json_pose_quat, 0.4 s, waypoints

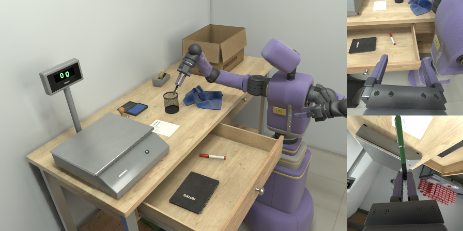R 350 -449 388, 66 -15 -74, -31 84 -45, 8. L 258 104 329, -5 -91 -41, -99 11 -13, 68. Camera 1407 330 1021, -67 -52 -53, -57 81 -8
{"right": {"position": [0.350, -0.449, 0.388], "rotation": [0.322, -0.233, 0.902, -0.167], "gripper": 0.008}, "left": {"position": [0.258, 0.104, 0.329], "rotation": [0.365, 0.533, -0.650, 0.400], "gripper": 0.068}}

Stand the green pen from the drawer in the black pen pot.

{"right": {"position": [0.322, -0.530, 0.398], "rotation": [0.393, -0.023, 0.913, -0.107], "gripper": 0.000}, "left": {"rotation": [0.363, 0.536, -0.648, 0.402]}}
